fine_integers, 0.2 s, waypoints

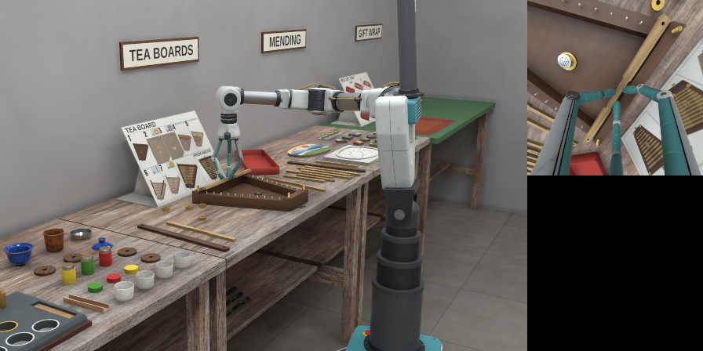R 657 -183 66, 0 0 -100, 98 -20 0, 20, tips 0 -5 199, 17 14 200, -17 14 200. Base. Camera -212 1920 687, 32 -91 -26, -94 -33 1
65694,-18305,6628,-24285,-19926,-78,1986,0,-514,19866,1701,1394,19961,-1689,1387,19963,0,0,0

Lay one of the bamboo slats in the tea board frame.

65669,-18314,6561,-24303,-19920,-118,481,0,226,19599,1656,991,19936,-1643,981,19936,-3,59,2
